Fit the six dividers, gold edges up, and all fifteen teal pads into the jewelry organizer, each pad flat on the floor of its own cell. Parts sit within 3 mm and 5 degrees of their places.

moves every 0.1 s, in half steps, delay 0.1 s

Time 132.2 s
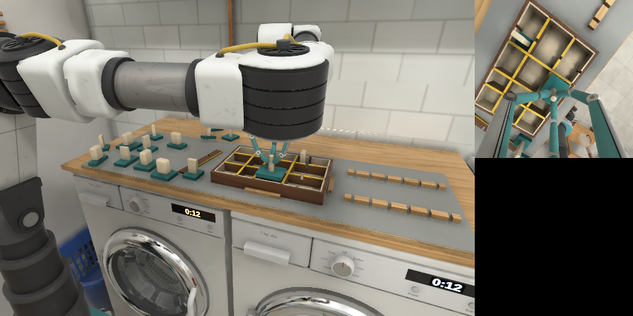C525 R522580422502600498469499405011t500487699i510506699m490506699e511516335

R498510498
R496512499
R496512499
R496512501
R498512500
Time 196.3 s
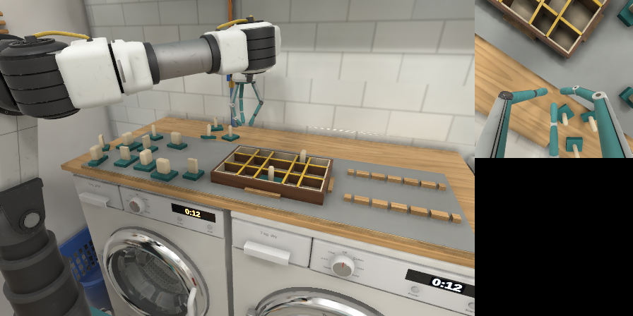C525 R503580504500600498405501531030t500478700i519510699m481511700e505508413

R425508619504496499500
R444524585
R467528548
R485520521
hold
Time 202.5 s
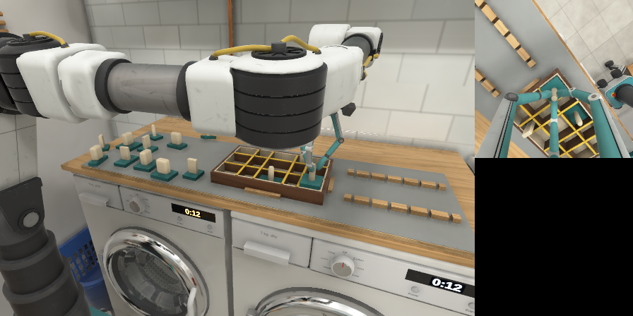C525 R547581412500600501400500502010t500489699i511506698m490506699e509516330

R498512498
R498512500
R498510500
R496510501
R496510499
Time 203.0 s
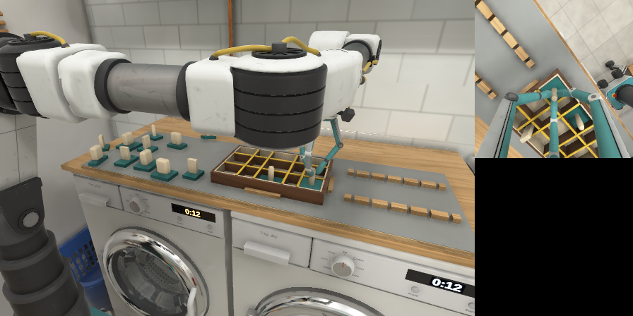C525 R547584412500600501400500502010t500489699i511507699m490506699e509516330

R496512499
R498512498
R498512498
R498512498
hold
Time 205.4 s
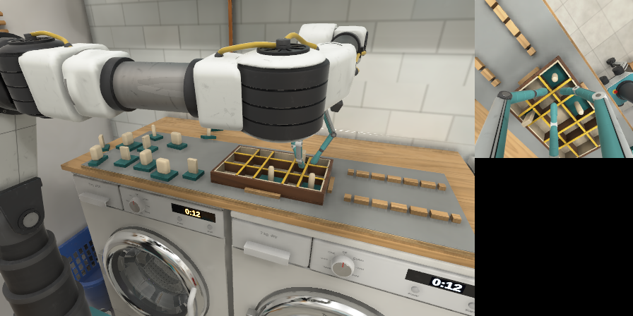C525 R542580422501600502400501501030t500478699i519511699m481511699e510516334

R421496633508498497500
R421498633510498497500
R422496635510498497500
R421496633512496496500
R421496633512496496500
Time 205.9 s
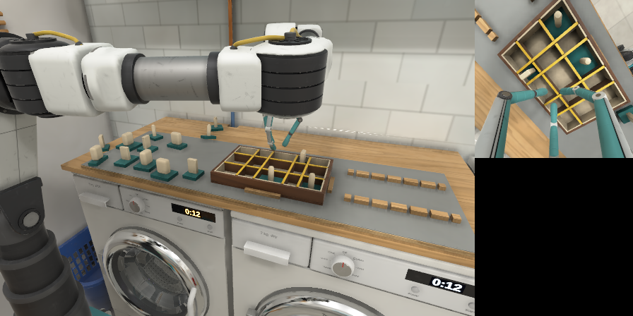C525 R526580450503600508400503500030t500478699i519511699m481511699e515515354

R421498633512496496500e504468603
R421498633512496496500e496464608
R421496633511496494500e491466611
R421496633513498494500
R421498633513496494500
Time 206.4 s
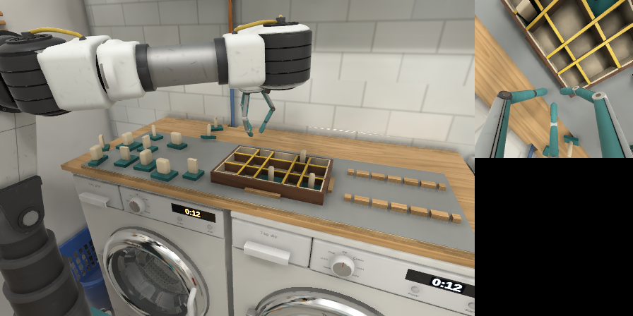C525 R511580479506599515400507497030t500478699i519511699m481511699e516510377

R423498633514496496500
R421498633512496496500
R421496633512498496500
R421498633512498496500e453494614
R421498633512496496500e446498611
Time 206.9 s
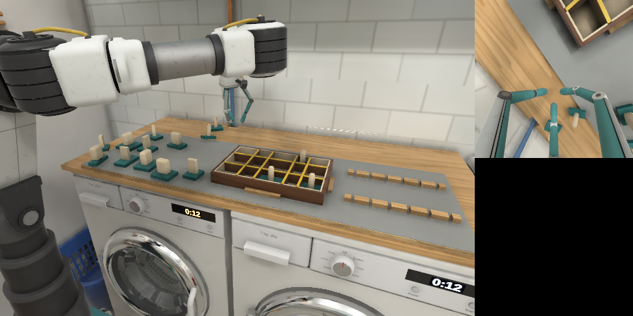C525 R495580509509597523401510496030t500478699i519511699m481511699e510509402

R421496633512496496500
R421496633512496496500
R423500631510498497500
R425502631510498497500
R434512611
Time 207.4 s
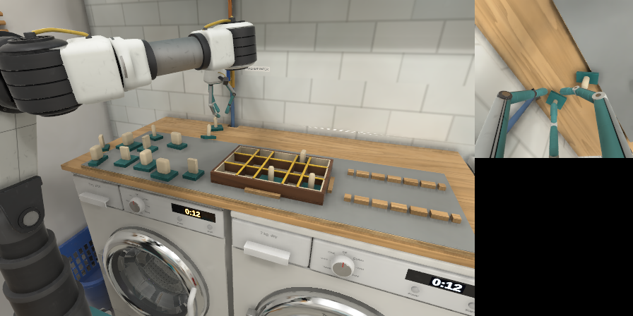C525 R480580538510595530401512494030t500478699i519511699m481511699e496508427

R451526578506500497500
R472532543
R489520518
hold
R498500498502498500500
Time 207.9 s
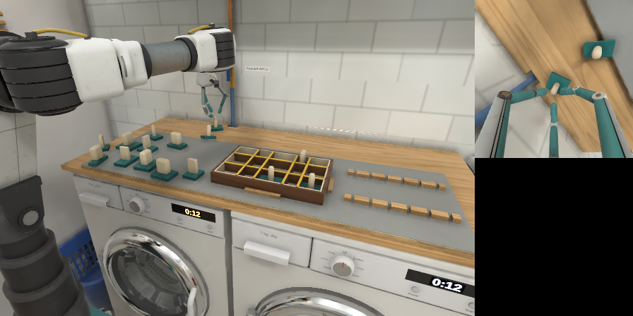C525 R472585552511594532401514495030t500478699i519511699m481511699e484512440

hold
hold
R498508502
R499520506502500500500
R502532510
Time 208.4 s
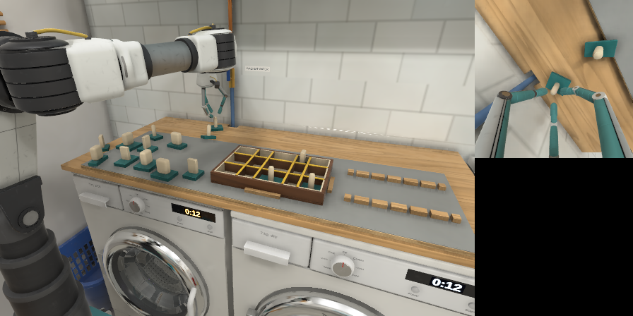C525 R472586552511594533401514494030t500478699i519511699m481511699e484512440

R502538512t500501500i498499500m502499500
R502532512t500507500i494496500m504498500
R501522508t500510500i497498500m504498500
R499510504t500503500i496498500m504498500
Rt500503500i496498500m504498500
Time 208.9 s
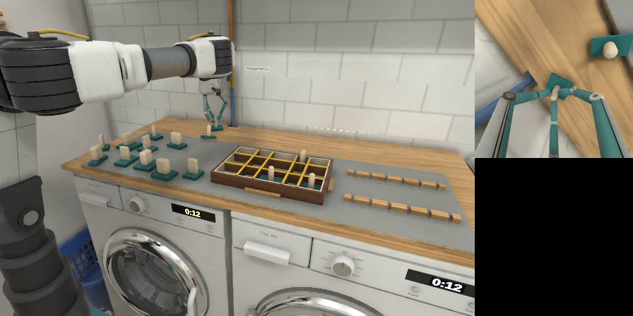C525 R473593554511594534401514494019t500486699i514508699m485509699e482516442

Rt500499500i501500500m500499500
Rt500504499i496498498m504497498
Rt500509497i490494496m510494496
Rt500512496i485492494m515492494
hold
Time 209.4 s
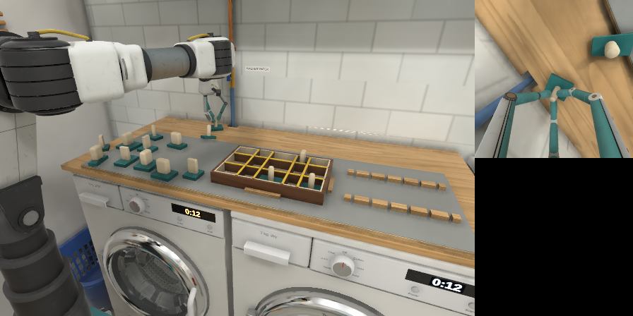C525 R473593554511594534401514494012t500488698i511506698m488507698e482516442

hold
R498476498i488493496m513492495
R497454496
R500422486500502500500
R501404469500506500500
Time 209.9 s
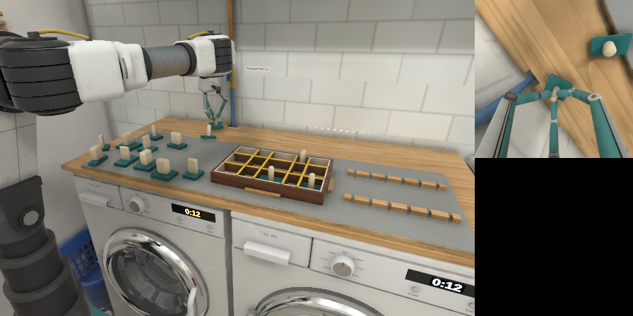C525 R473589554511594534401514494011t500489698i511506698m489507698e482515442

R508406432500510500500
R512420395500514500500
R520448365498516500500e584460402
R522470351498518500500
R521488345498520502500
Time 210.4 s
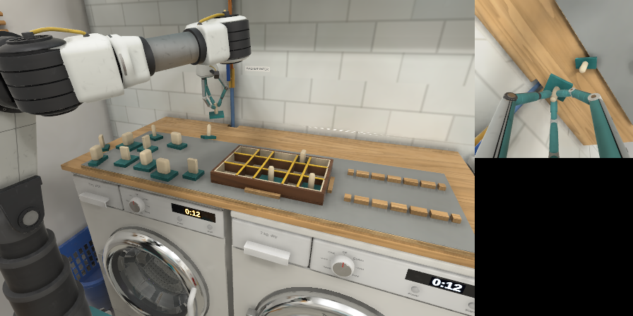C525 R476573537514593533401514502011t500489698i511506698m489507698e493505430

R520496343498522502500
R520498343498524502500
R521498345498526500500
R519498345498526500500
R519498345498526500500e540504379
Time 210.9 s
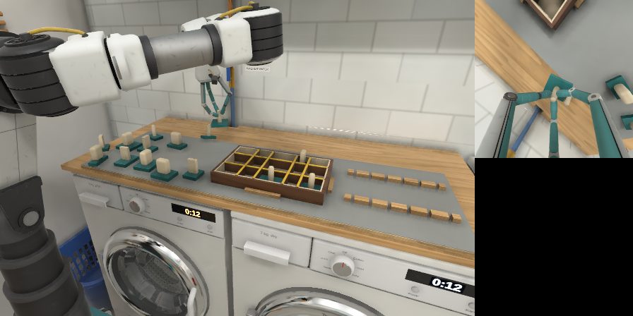C525 R482572504519593531403513519011t500489698i511506698m489507698e508503405

R521500345496524503500e535504371
R521498345496524503500i487493495m513491495
R521498345498524502500
R519498347498524500500
R519498347498522500500
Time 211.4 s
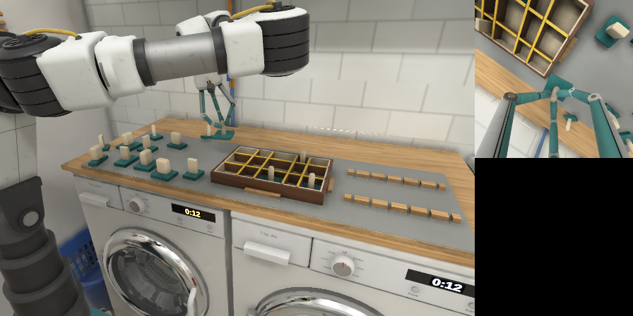C525 R487572471523594527407512536011t500489698i510506698m489506698e515504378

R519500347498520500500
R519504349498518500500
R519510358498516500500
R514526393498512500500
R508538434498508500500
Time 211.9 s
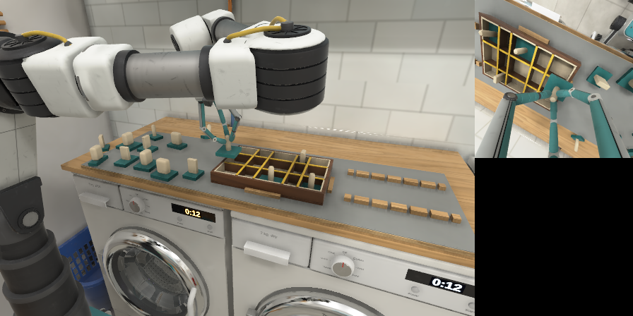C525 R492573440526594524413512548011t500489698i510506698m489506698e514511348

R501532469
R498518490
hold
hold
hold
hold
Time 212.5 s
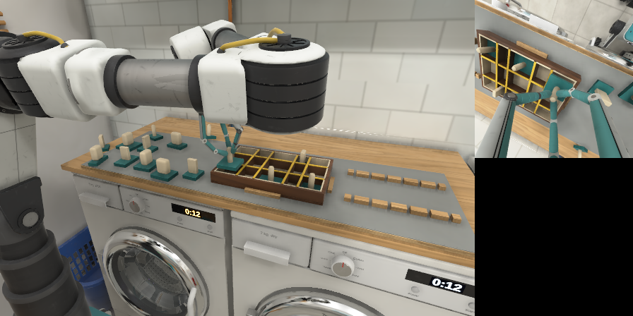C525 R493579434526594522414512550011t500489698i510506698m489506698e512515338

R498500500495496505500
R498502502491494509500
R498506502491494509500
R498508502
R496508499
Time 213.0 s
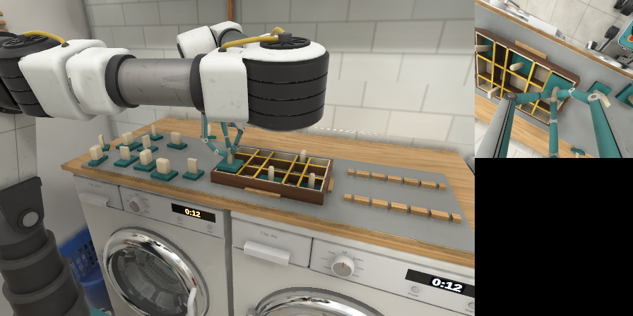C525 R493580434522596519412510547011t500489698i510506698m489506698e512514339

R496508499
R498508498
R498510500
R498512500
R498512498
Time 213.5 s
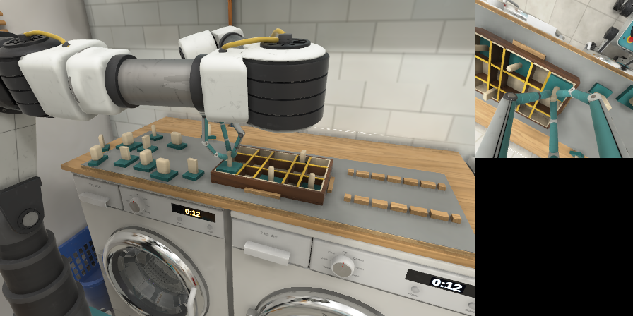C525 R492582434521596519412510547011t500489698i510506698m489506698e512515339

R498512498
R496512499m514493495
R496512501
R496512501
R498512500
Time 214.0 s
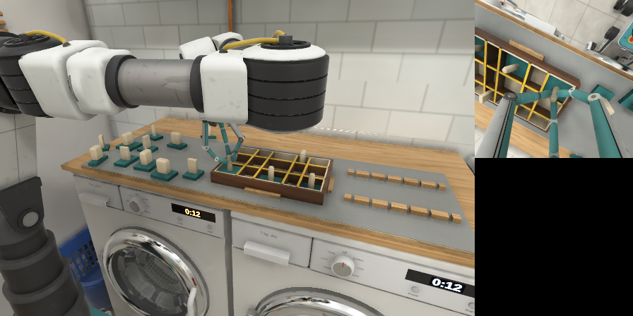C525 R492585434521596519412510547011t500489698i510506698m489507698e512515339

R498512498
R498512498
R496510499
R496506499
hold
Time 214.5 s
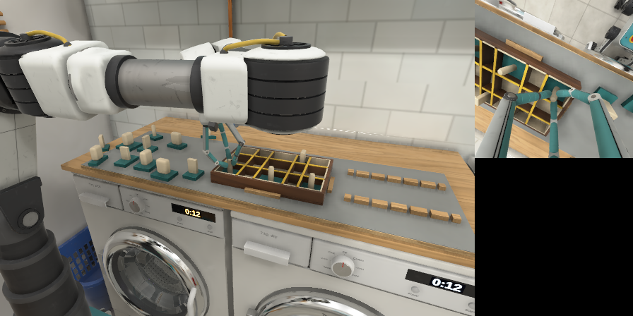C525 R493588434521596519412510547011t500489698i510506698m489507698e512515339

hold
Rt500505499i493496498m507496498
Rt500501500i500500501m501500500
Rt500499500i501501500m499501500
Rt500499500i501501500m499501500
Rt500498500i502501500m499501500
Rt500497500i503501500m498501500
hold
Rt500497500i503502500m498501500
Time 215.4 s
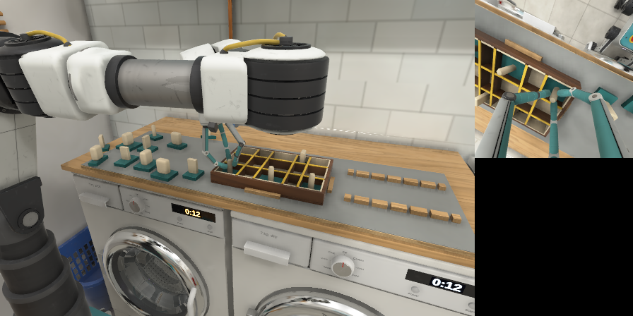C525 R492589434521596519412510547018t500485698i513508699m486508699e512515339

Rt500497500m498501500
Rt500497501i502501501
R498486500
R498462498
R478442503495500505500t500497500i503502500m497502500
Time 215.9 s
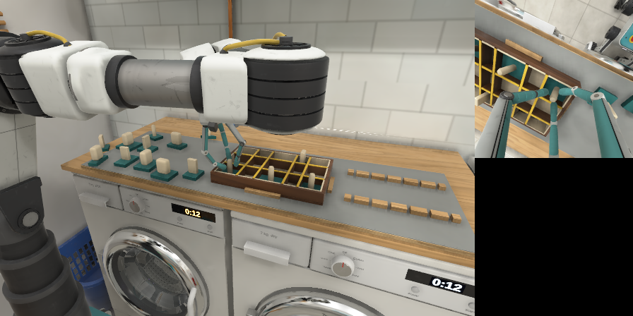C525 R493588434521596519412510547025t500480699i517509700m484509699e512515339

R443432511486498512500
R404444523477496522500
R377464531472494529500
R379492527472494529500
R406514519479496523500
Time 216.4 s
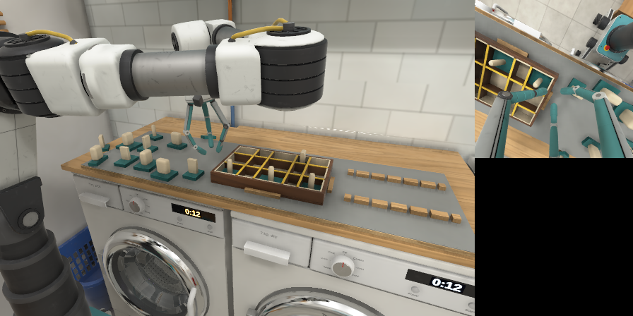C525 R477578437509599507410505544032t500477699i520511700m481511699e515512354

R441524509488498514500
hold
hold
R496500499
hold
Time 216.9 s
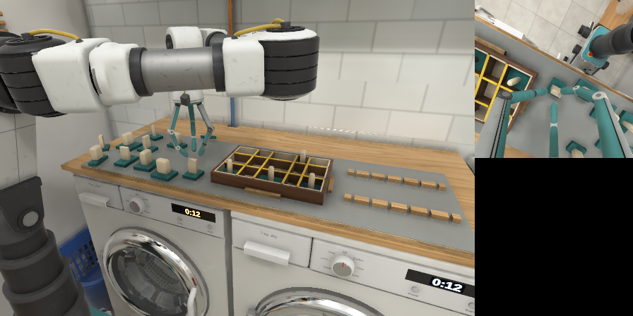C525 R466581438501600500410501543032t500477699i520511700m481511699e516511366

hold
R496510501
R496522501500500502500
R496536501
R498540498t500502500i497498500m501499500
R498536498t500505500i495497500m503498500
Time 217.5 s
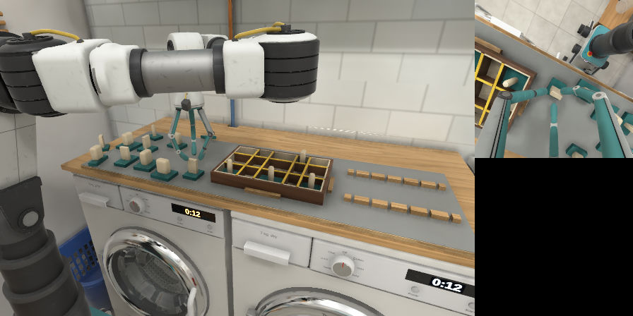C525 R466585439499600500410500543032t500478699i520511700m481511699e516512366

R498524498
Rt500505500i495497500m503498500
Rt500505500i495497500m503498500
Rt500505500i495497500m503498500
Rt500505500i495497500m503498500
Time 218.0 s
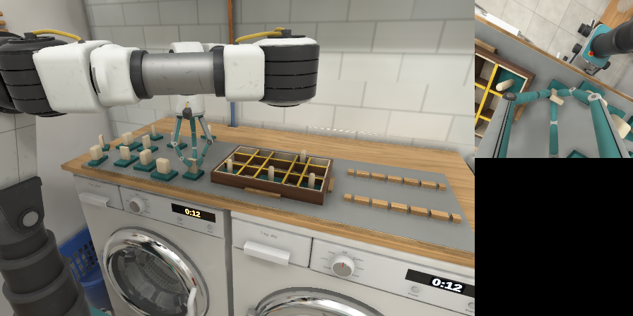C525 R466590438499600500410500543017t500486699i512507700m485508699e516514366

Rt500505500i495497500m503498501
Rt500499500i500500499m504498500
Rt500504498i494497497m504498498
Rt500509497i488493495m509495496
R498488498t500510497i487493495m510495496
R498468498t500508497
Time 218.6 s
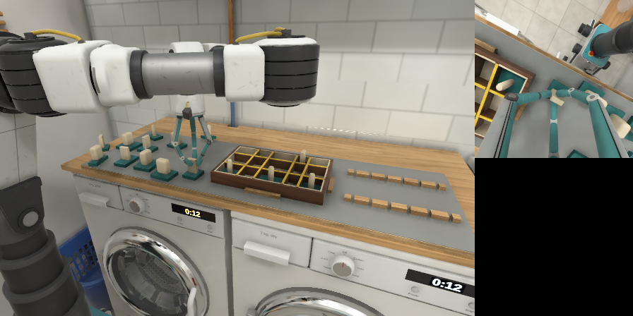C525 R466590439499600500410500543011t500489699i510506699m487507699e516514366

R508440501502492500500
R525412502502480500500
R555404504500464500500m511494496
R592410504500452500500
R622432505500440500500
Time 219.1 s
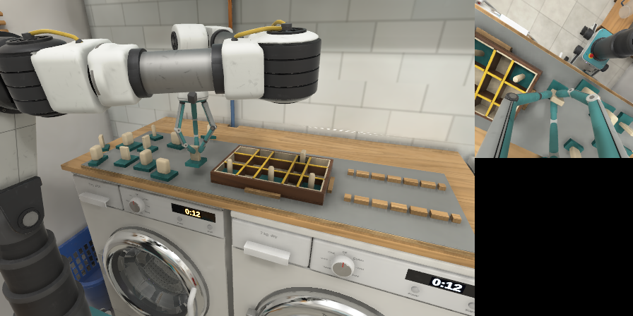C525 R470577439499600501406499534010t500490699i509506699m487507699e516512363

R643454506500432500500
R649472507500424500500t500508498i487492495m512494495
R653484509500420498500t500509497i486491494m514493494
R653492511500416498500t500510496i484490493m516492493e500498488
R653496509500416498500m515492494e502496498
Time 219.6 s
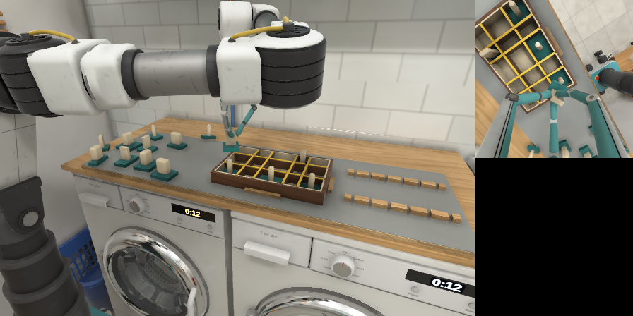C525 R499568441498600500401498486010t500490699i509505699m488507699e515512355

R653498509500416498500e503496510
R653498509500416498500t500510497e503496522
R653498511500420498500e503496534
R653496511500424498500e503492546
R647508508500432498500e504494552
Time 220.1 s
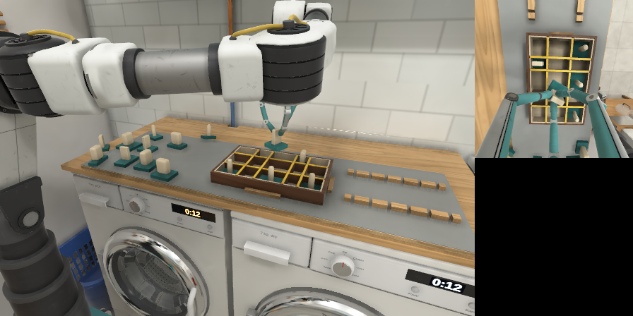C525 R532568443497600498426497432010t500490698i509505699m488506698e516511358

R639526509499440496500e501500559
R610546507499454496500e502504552
R570558505501468496500
R531552501
hold
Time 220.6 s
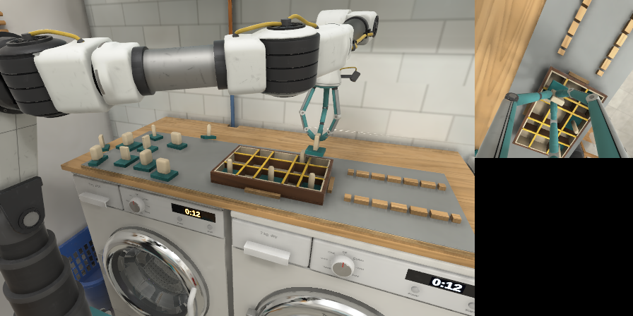C525 R559574444498600497458496409009t500490699i509505699m488506698e516510369

Rt500506498i488494495m510496496
R496500501
hold
hold
hold
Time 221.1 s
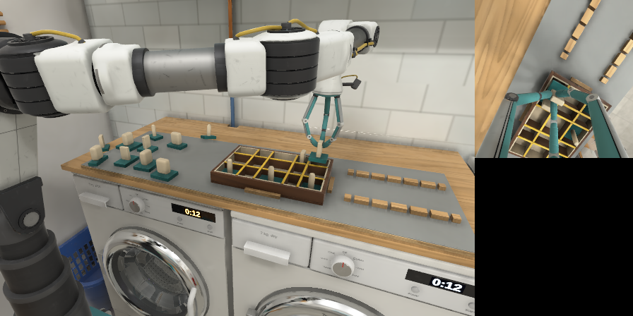C525 R561579445499600497461497408010t500490699i509505699m488507698e516512368

R498498500498498498500
R500500500495498497500
R500504500
R500506500
R498506498i487496496
R496506499t500503499m511495496
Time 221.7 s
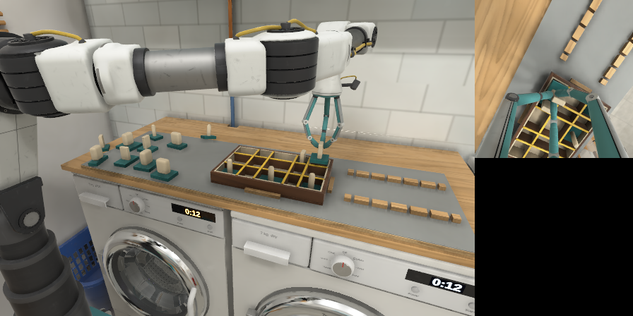C525 R561580445501600495462496408008t500492698i509503699m488506698e516512369

R496508499i487498496
R496510499m512496496
R498512498i486498495
R496512499
R496512499
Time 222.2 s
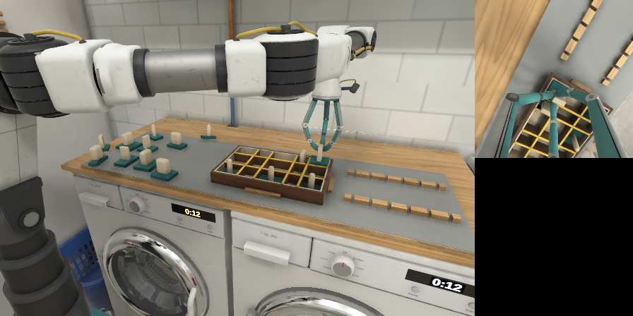C525 R561582445501600495462496408008t500492698i509504699m488506698e516512369

R496512499
R498512498t500502500i486498495
R498512498m513496496
R498510498i485499495
R496510499
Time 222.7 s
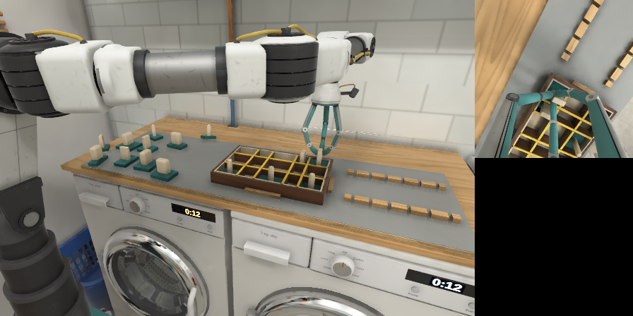C525 R561586445501600495462496408008t500492698i509504699m488506698e516513369

R496510499
R496510499
R498506498m514496495
R498502498
hold
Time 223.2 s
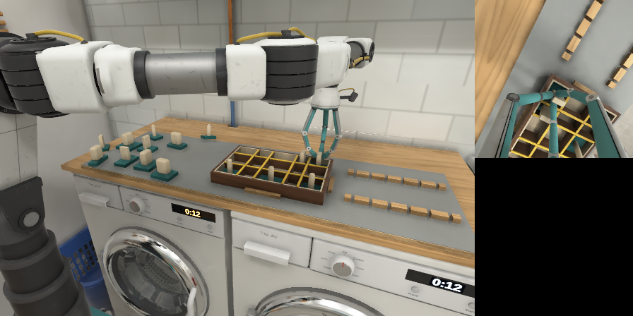C525 R561588445501600495462496408008t500492698i508504699m488506698e516514369

hold
Rt500501500i492499498m507498498
Rt500501500i500500501m500500501
Rt500499500i501501500m499501500
Rt500498500i501501500m499501500
